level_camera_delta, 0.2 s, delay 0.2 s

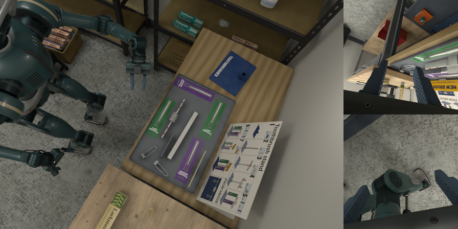R -498 1340 213, 29 94 15, -58 30 -76, 110. L -91 1035 518, -2 70 -71, 100 0 -4, 44. Base. Camera 2002, 6 94 35, 100 -7 0

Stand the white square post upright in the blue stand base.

R501500500500500500500 L502501500500500500500 B572523419
